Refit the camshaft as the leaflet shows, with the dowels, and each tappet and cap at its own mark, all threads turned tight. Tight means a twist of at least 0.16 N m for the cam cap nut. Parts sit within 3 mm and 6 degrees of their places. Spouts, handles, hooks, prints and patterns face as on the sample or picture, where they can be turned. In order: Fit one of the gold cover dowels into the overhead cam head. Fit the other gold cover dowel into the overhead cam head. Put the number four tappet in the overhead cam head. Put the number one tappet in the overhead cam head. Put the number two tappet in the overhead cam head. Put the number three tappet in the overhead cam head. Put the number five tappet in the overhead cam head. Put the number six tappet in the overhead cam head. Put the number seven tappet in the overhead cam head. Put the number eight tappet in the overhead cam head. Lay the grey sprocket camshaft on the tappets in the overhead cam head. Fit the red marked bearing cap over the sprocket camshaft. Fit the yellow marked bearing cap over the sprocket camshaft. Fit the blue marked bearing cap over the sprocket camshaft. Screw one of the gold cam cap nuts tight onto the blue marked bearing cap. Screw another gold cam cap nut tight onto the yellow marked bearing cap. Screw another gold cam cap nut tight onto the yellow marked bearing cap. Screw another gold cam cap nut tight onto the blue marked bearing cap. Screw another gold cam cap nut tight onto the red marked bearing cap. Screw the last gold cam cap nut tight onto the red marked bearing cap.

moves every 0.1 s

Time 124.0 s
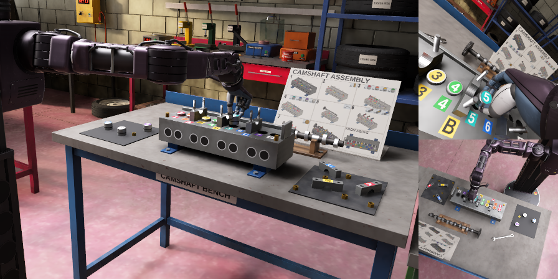C518 R523576553496600503561500579024t512521604i519558605m505558605r492536547l482535542e476528477

R497501500500507499500
R497502500
R498504500
R499505500
R499505500
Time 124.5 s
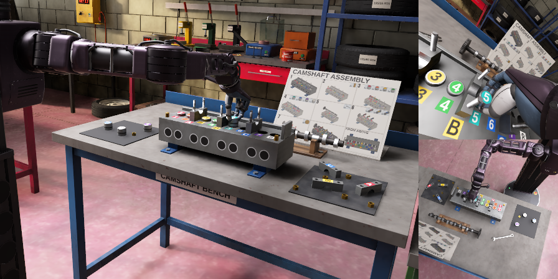C518 R523577553497600503566500576024t512521604i519558605m505558605r492536547l482535542e476528476

R499505500
R498505500t503523493i499487497m500489497
R498505501
R498505501
R499504500
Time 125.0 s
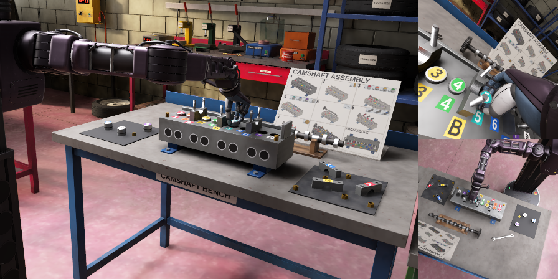C518 R523580553497600503565500576024t512521604i520558605m505558605r492536547l482535542e476528476

R499502500
hold
hold
Rt503519495i498490497m500491497
R498499500500501500500t501507499i499496499m500496499
Rt500499500i500501500m500501500
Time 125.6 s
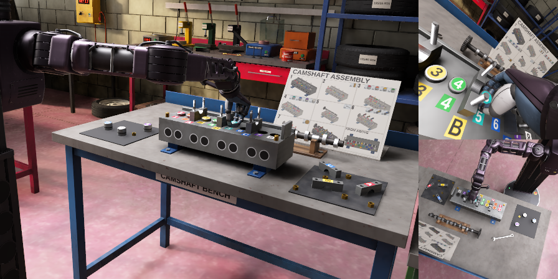C518 R523581553497600503566500575025t511520604i520558605m505558606r492536547l482535542e476528476

R498499500500500500500t500497500i500503500m500503500
R498498500t500496500i500505500m500505500
R499496501t501487499i500513499m500513499r500498502l500499501
R499491501t501489500i500511500r500499505l500498504
R499485501t501493500i500507500m500506500r500499504
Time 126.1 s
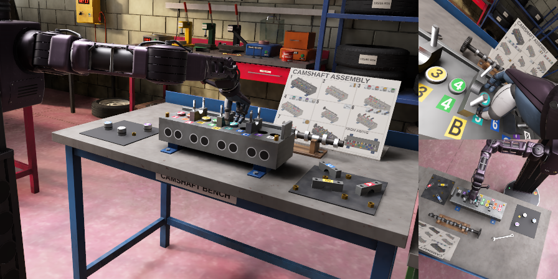C518 R523579553497600503566500575047t512510604i520569605m505570605r492534549l482534543e476528476

R499478500l501499505
R499471500r500500502
R499461500l501500503
R497452502r500500502
R485452507499499499500r500500502
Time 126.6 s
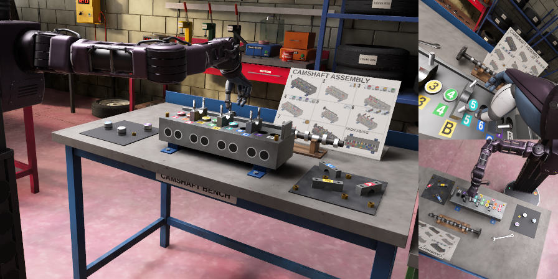C518 R522563553497600503566500575050t512508604i520571605m505571606r492534553l482533549e476527476

R471460514498498498500l500500501
R455481522498496497500r500500502
R446503528497495496500
R441516530496494496500
R440518530496493496500
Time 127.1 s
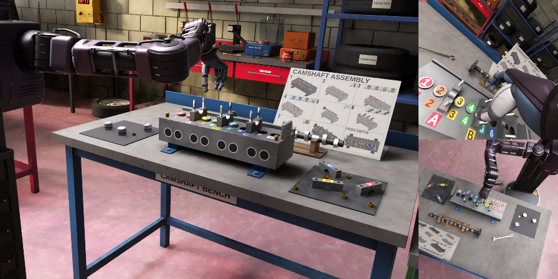C518 R504556562502600500561499579050t512508604i520571605m505571606r492534555l482533550e477527480

R440518530496493495500
R440518529496493495500
R443517528497494495500
R446516527497494496500
R446517527497494496500
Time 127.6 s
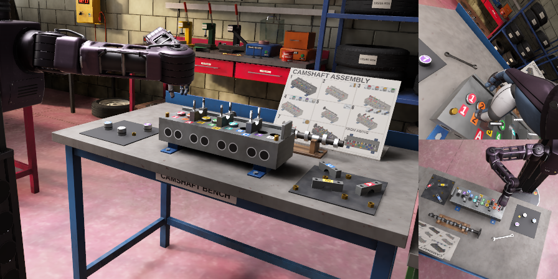C518 R474566578511599494552500586050t512508604i520571605m505571606r492534555l482533550e480530497

R443516528497493495500e497469553
R441517528497493494500e491460562
R441518528497493494500e482462569
R440519528497494494500e473467574
R439519529497493494500e462471576
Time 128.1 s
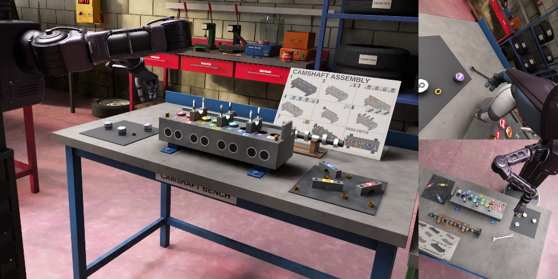C518 R449573591521597491542499591050t512508604i520571605m505571606r492534555l482533550e474514529

R438519529497493494500e450470575
R439520528497493495500e437472571
R441522527498494495500e429474563
R444525526498494494500e429487554
R452527522499494495500e441507542
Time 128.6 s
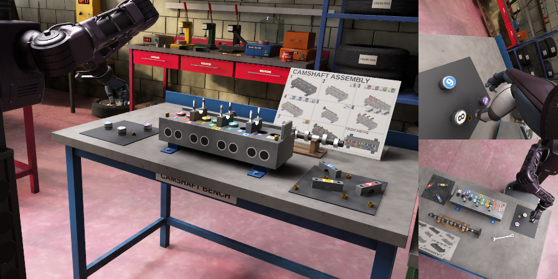C518 R418585607533594489532500595050t512508604i520571605m505571606r492534555l482533550e444502563

R462528517499496497500e459519530
R477526510500498499500e476521519
R488522504
R496515501
hold
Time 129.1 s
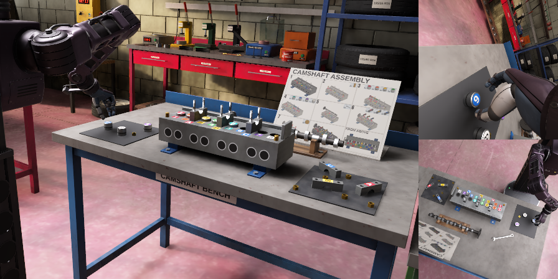C518 R407597612536593489528500596050t512508604i520571605m505571606r492534555l482533550e431510572

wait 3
R499500499
hold
R499500498
hold
hold
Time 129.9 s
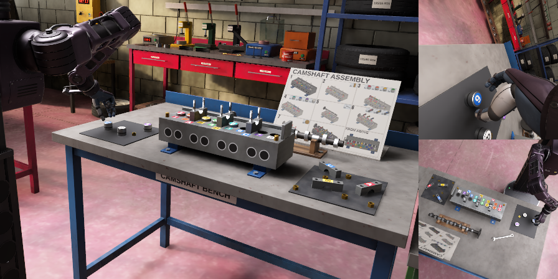C518 R407597611536593490528500596050t512508604i520571605m505571606r492534555l482533550e432511572

R499500500t500502500i500499500m500498500
R500506500t500505500i500495500m500495500
R500512499t500505500
R499514499t500505500i500495500m500494500
R499512499t500504500i500495500m501494500
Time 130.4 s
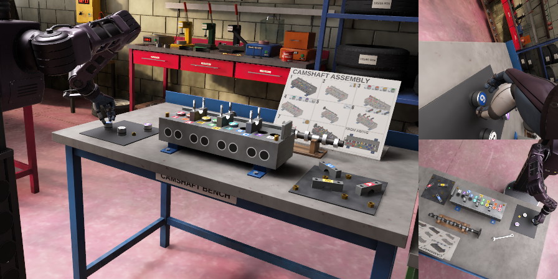C518 R407601611536593489528500596039t512513604i520566606m505565606r492534555l482533550e432514573

R499509499t500504500i500495500m501494500
R499505499t500504500i500495500m500494500
R499502500t500504500i500494500m500494500
Rt500504500i500494500m500494500
Rt500499500i500494500m500499499
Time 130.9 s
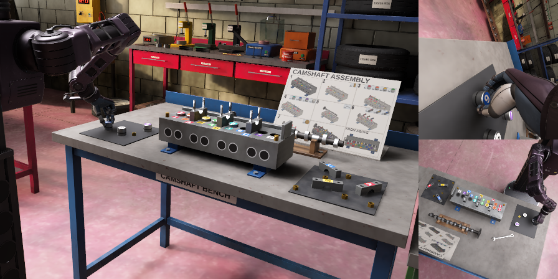C518 R408603611536593489528500596028t512517605i520557606m506557606r492534555l482533550e431516574

Ri500494500
Rt501506499i500497499m500496498
Rt502518496i499494498m500491497r500500498l500500498
Rt502522495i499494497m499490497
R499499499500496500500t502520495i499493498m499491497r500500497
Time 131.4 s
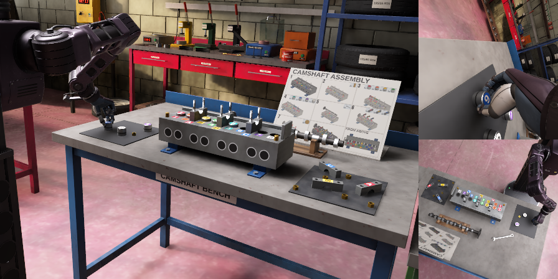C518 R407604611536593490528500596025t513518604i520556605m505556605r492534554l482533548e431516574

R499498499500489500500i499492498m499490497l501500498
R499498498500479500500r500500498e521502491
R499498497500469500500r500500498l501500498e533508485
R499499496500462500500t501520495i498490497m500489496r500500498l500500498e542511479
R499499496500460500500t501523493i498489496m500488495r499500498e545513474
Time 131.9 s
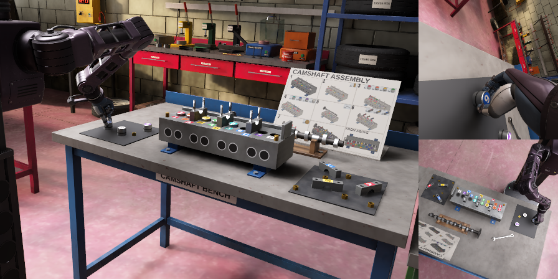C518 R407603611537593506482500598025t513518604i520556605m505556605r492534551l483533546e443518568

R499499497500459500500t501525492i498488496m500486494r499500498l500500498e545516470
R500500497500459500500r500500498e540517469
R501499498501460500500r500501498e533510471
R501499498500460501500l500501499e523501477
R500499498500463501500
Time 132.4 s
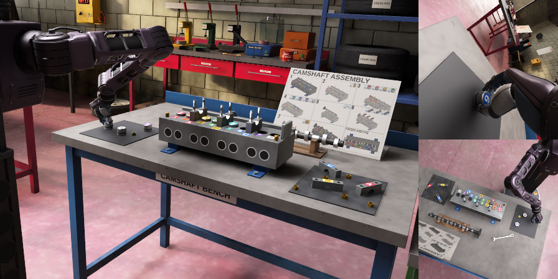C518 R408603611525593528424500565025t513518604i520555605m505556605r492535548l482534544e460523555

R500501499500471501500
R500502499500481500500
hold
R499500500500498500500
hold
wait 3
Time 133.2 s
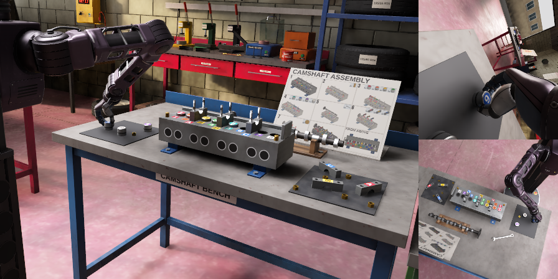C518 R408604611517593533411500546026t513517604i520555605m506556605r492535548l482534543e460519554

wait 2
Rt501513497i499494498m500493497
Rt501500500i500499500m500499500
Rt500498500i500502500m500502500
Rt500496500i500504500m500504500
R499499500t500492500i500512500m500512500r500500502l500500501
R499496500t500489500i500514500m500514500r500499503l500500503
R499491500t500494500m500510500l500499503
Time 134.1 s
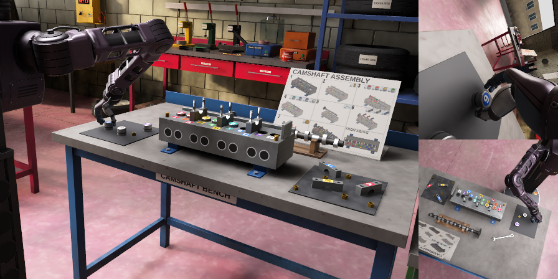C518 R408603611517593533411500546048t513508605i520568605m506569605r492534550l482534545e460518554

R499487499500502500500t500498500i500505500r500499505l501498503
R498485499500510500500t500501500r500500504l501498503
R497487500500520500500
R498489501500527500500
R498490501500529500500r500500501l500500501e498510504
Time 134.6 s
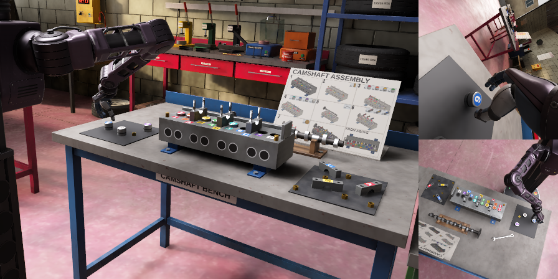C518 R408597611525593527427500569050t512508605i520571605m506571605r492534554l482532549e461518553

R498491501500530500500r500500501e493505509
R497491501500531499500
R498491501500531499500l500501501
R498492502500531499500
R499496502500531499500
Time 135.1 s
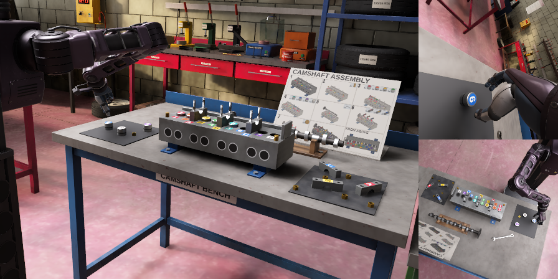C518 R407593611536593510472500596050t512508605i520571605m506571605r492534555l482533550e455520559

R499502502500530499500e476501520
R499506502500530500500e469491522
R499508502500530500500e462484523
R498509501500527499500e461484521
R499508501500522499500e466487516
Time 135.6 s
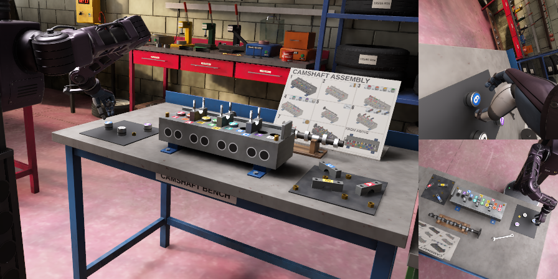C518 R407596611537593492520501598050t512508605i520571605m506571605r492534555l482533550e440517569

R499505500501514499500e480494509
Re493498503
R500500499500501500500
hold
R499500500
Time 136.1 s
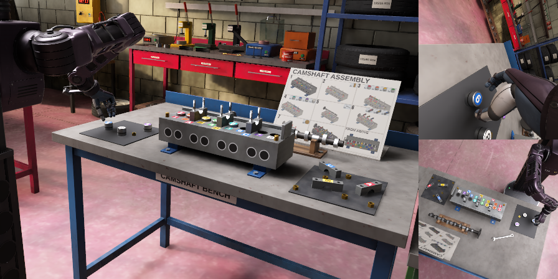C518 R408597611536593489529500596050t512508605i520571605m506571605r492534555l482533550e435515572

R499503500t500505500i500495500m500495500
R500509500500498500500
R501513499t500505500i500495500m500495500
R501514499t500504500i500495500m500495500
R500511499t500504500i500495500m500495500
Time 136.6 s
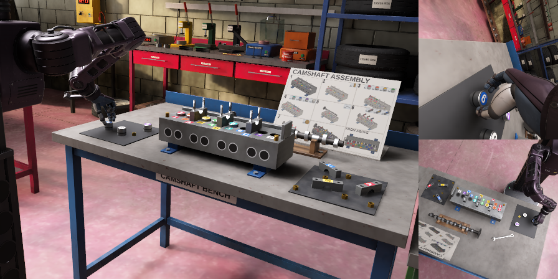C518 R408602611536593490527500596038t513513605i520564605m506564605r492534555l482533550e435518572

R499507500t500504500i500495500m500495500
R498503500t500504500i500495500m500495500
Rt500504500i500495500m500495500
R499500499t500505500i500495500m500495500
Rt500499500i500495500m500495500
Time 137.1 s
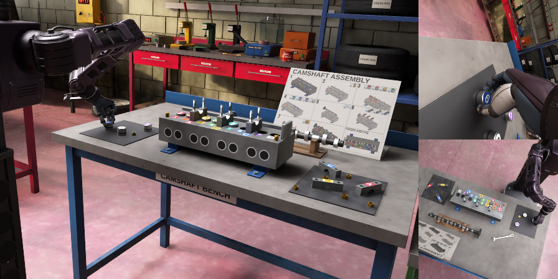C518 R408604612536593490527500596028t513517605i520558606m506558606r492534555l482533550e435520573

Rt500505499i499498499m500497499
Rt501515496i499494498m499494497r500500498l500500498
Rt503526493i499491497m499491496
Rt503527491i499489496m499489495r500500497l501500498
R499496500i498488496m500488495l501500498
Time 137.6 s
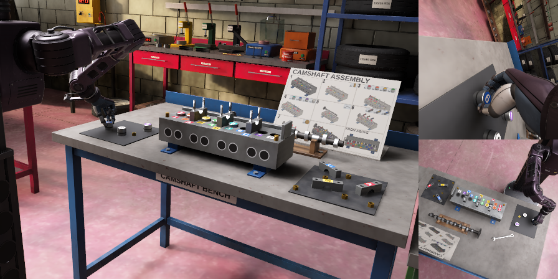C518 R408604611536593490527500596024t513520604i520557605m505557605r492534553l482533548e435520572

R499491500t502525492i498487496r500500498
R499481500m500487495r500500498l500500498
R499472499r500500498l500500498e502477495
R502460498e504466491
R506452496r500500498l500500498e502454486
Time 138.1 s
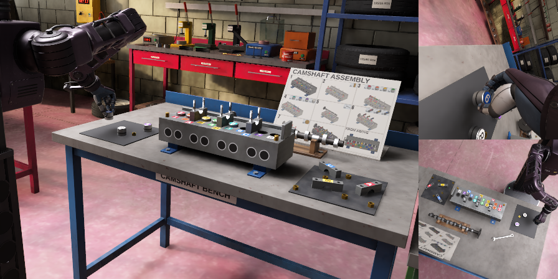C518 R408593611536593490527500596024t513519604i520556605m505557605r492534550l482533546e436512570

R517446491500501500500e511449476
R527446485e515445466
R540453479500502500500r500501499l500501499e525453458
R548461474e534466451
R554472472499502500500e545485447
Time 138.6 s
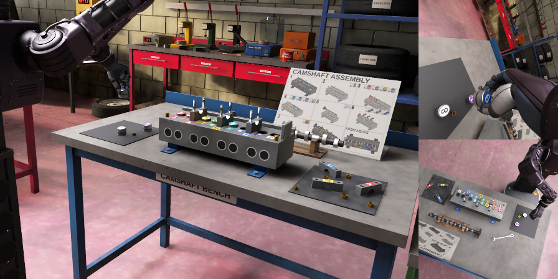C518 R426568602535593490529500596024t513519604i520556605m505557605r492534548l482534544e446489553

R556480471499502500500e547498445
R558486471r499501499l500501499e544504442
R558489470500502499500e541510438
R557491469e540523435
R558491470500502499500e538536433
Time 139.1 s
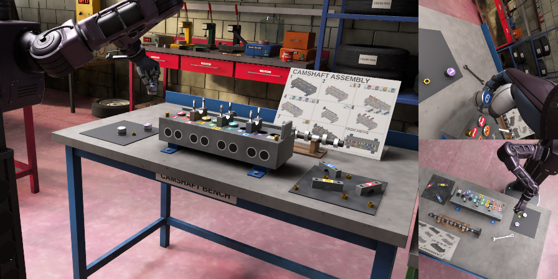C518 R455562587535593488531500595024t513519604i520556605m505557605r491535547l482535543e468492523

R559491470e532545432
R559491470e524552434
R559491470500502499500e515552441
R559491470e507550448
R559491470499502499500
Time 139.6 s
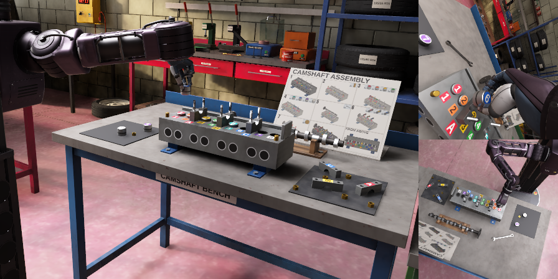C518 R485558572535593488534500594024t513519604i520556605m505557605r491535547l482535543e478516492

R559492469
R559492470500501499500
R559494470500502499500
R559499470
R557507471
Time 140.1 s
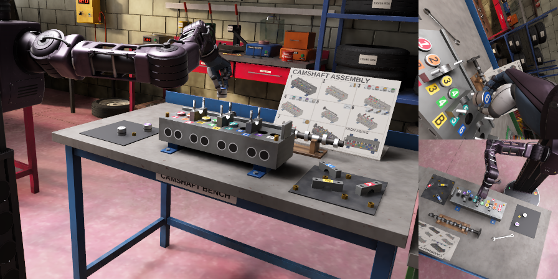C518 R515556557534593487536500593024t513519604i520556605m505557605r491535547l482535543e476529478

R552519474500501499500
R544530479
R529538486499501499500
R514538494
R504532499
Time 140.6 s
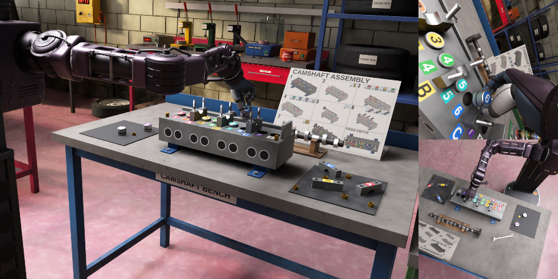C518 R531572548534593486537501593024t513519604i520556605m505557605r491535547l482535543e475533475

R499523501
R498512501
hold
hold
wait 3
R499498501
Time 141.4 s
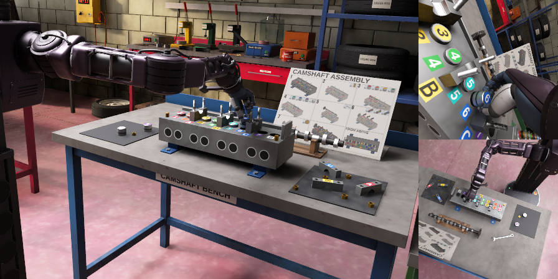C518 R531577548535593486537500593024t513519604i520556605m505557605r491535547l482535543e475533475

hold
hold
Rt501525491r500501499
hold
hold
R499500500501500501500
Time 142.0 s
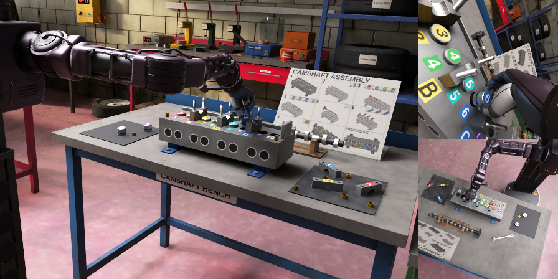C518 R531576549535593486537500593024t512520604i520556605m505557605r491536547l482535543e475533475

R499502500501498501500
R499504499501497501500
R499505499
R498505500
R498505500
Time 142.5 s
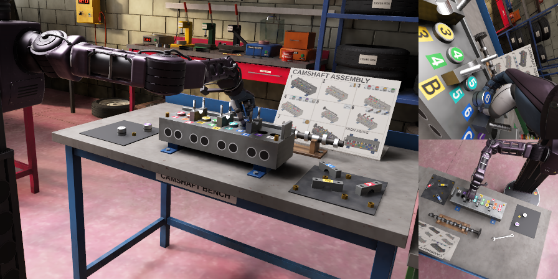C518 R531578548534593488535500594024t512520604i520556605m505557605r491536547l482535543e475533475

R498504501
R499505501
Re502496501
R499501500
hold
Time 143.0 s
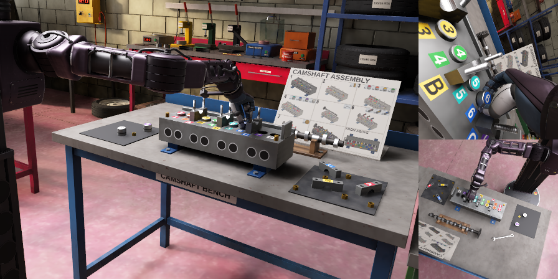C518 R531580548534593488535500594024t511519604i520556605m505557605r491536547l482535543e475532475

hold
R499499500500502500500
R499499501500505500500
Rt503525492
hold
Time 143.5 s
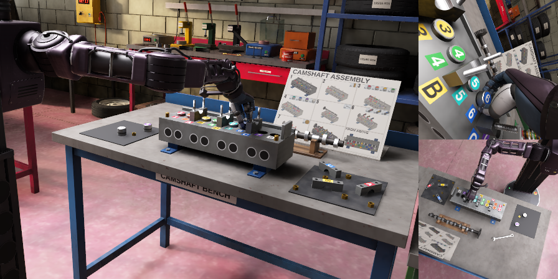C518 R531580548533593486539500592024t511519604i520556605m505557605r491536547l482535543e475532475

hold
Rt503519495i498491498m500490497
Rt501507499i499497499m500497499
Rt500499500i500501500m500501500
Rt499497500i500503500m500503500
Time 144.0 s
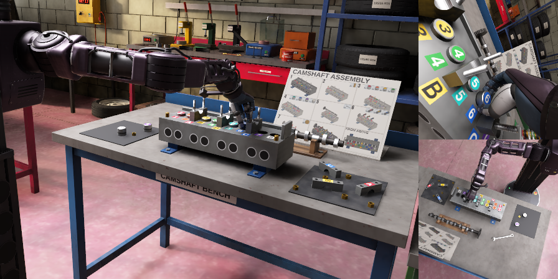C518 R531580548533593486539500592027t512518604i520557605m505558605r491536547l482535543e475532475

R499498500t499496500i500505500m500505500
R499495500t500488500i500514500m500514500r500499503l500499503
R499491500t501490500i500511500m500511500
R498486500t501494500r500498506l501498505
R498478500r500499503l500500503
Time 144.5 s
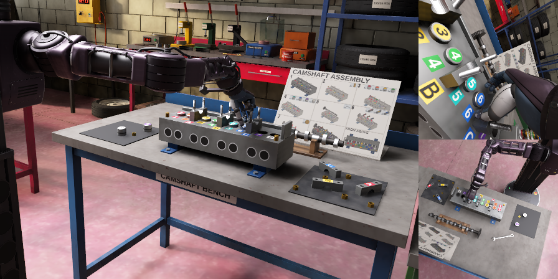C518 R531577548533593486539500592050t512507604i520570605m505571606r492535550l482534546e475532475

R498471501l500500503
R494461505501499501500t500501500r500500502l500500501
R486455510501498503500l500500501
R472460520501496505500
R458471530502496506500r500500502l500500501
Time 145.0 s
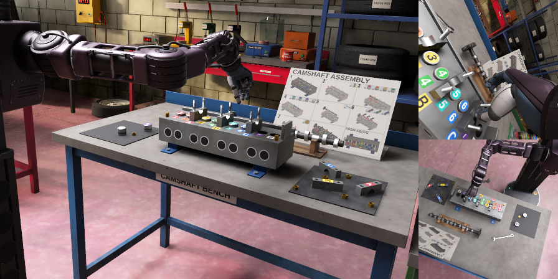C518 R528561551531594488537499593050t512508604i520570605m505571606r492534554l482534548e476530477

R449486538502496506500
R445499540502496507500
R445509540502495507500
R446513539502495507500
R447516538502495507500e504488526
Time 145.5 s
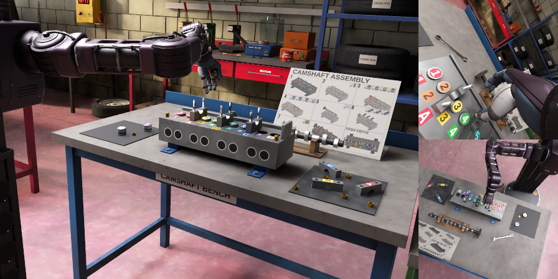C518 R500559572520598494529500596050t512508604i520570605m505571606r492534555l481533549e478524486

R446517539502495507500e504486529
R446516539502496507500e503487533
R446517539502496507500e501487539
R447518539502496507500
R448519538502495507500
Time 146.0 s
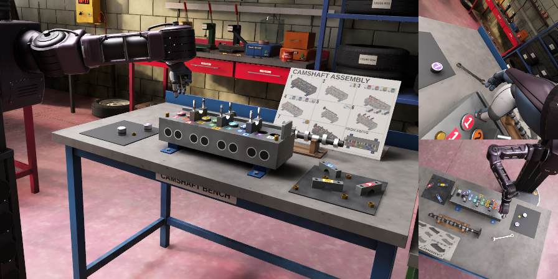C518 R474567591509600498522500597050t512508604i520570605m505571606r492534555l481534549e479518504

R447523537502495507500
R449526536502495507500
R453533533501496507500e491508545
R460538529501496506500e490513541
R472541520501497505500e491518532
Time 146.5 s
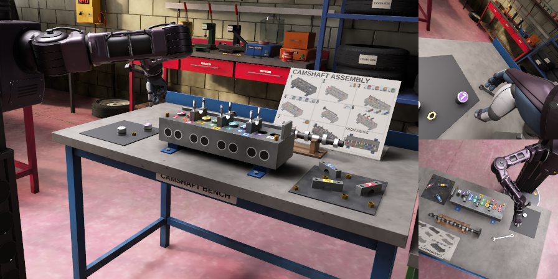C518 R450582609498600500515501599050t512508604i520570605m505571606r492534555l481534549e476520527

R484539512501498503500e494518520
R493532504
R498523501
R499512499
hold
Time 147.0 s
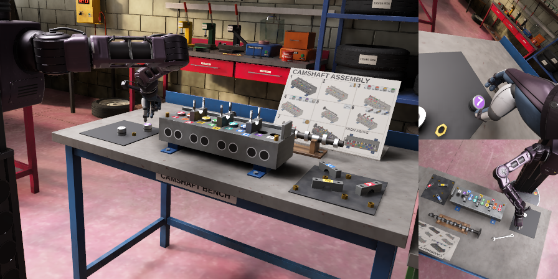C518 R446596612495600500513500599050t512508604i520570605m505571606r492534555l481534549e474527533

hold
hold
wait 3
R500499499
hold
hold
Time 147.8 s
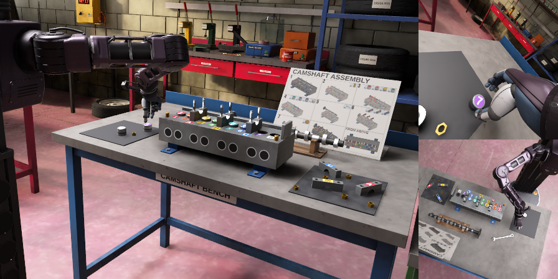C518 R446597612495600501513500599050t512508604i520570605m505571606r492534555l481534549e474527533

hold
R498506500500498500500t500505500i500495500m500495500l501499501
R498513500500497500500
R498515499500497500500t500505500i500495500m500495500
R499513499t500504500i500495500m500494500
R499508500t500504500i500495500m500494500
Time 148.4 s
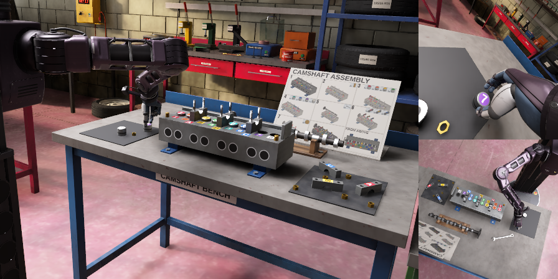C518 R446602612495600500509500600039t512513605i520565605m505565606r492534555l482533550e474530534

R499505500t500504500i500495500m500494500
R499502500t500504500i500495500m500494500
Rt500504500i500495500m500494500
Rt500504500i500495500m500494500
Rt500499500i500495500m500500499
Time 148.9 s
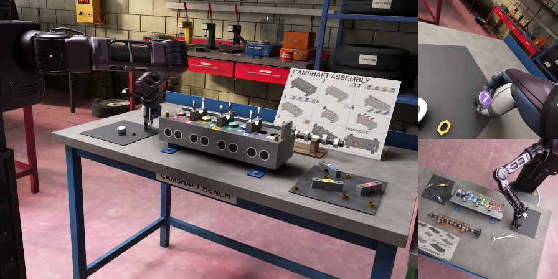C518 R446603612495600500509500600028t512517605i520557605m505557606r492534555l482533550e474531534

Rt500502500i500499500m500498499
Rt501513498i499496499m500494498r500500499l500500499
Rt502523494i498493497m499489496r500500497l500500498
R499497499t503528491i498489496m499487495l501500498
R499494500l501500498
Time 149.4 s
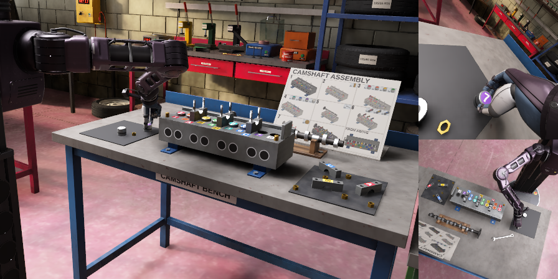C518 R446603612495600500510500600025t513519605i520556605m505557605r492534553l482533549e474531534

R499486500i499487496m500486494r500500498l501500498
R499476500r500500498
R500463498500502500500t502525491r500500498l500500498
R502452497500503500500e503472489
R508445492500505500500r500500498l500500498
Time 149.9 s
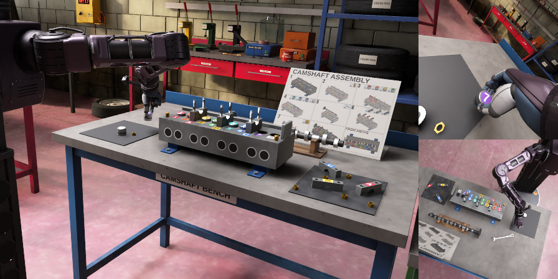C518 R446590611495600501512500599024t513519604i521556605m506557605r492534551l482533546e475523531

R518440486500506500500
R529444478500507500500
R539451471500508500500r500501498l500501499
R546463466499508500500
R551472463499508500500e506501452
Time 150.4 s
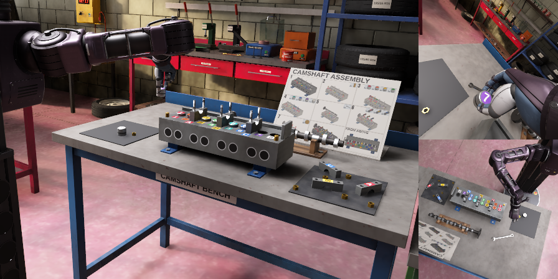C518 R461565600495600502524500597024t513519604i521556605m506557605r492534548l482534544e478515512

R554480461499508500500
R555485460500509500500r500501499l500501499
R556488460500509500500
R557490459500508499500
R557490459499508499500
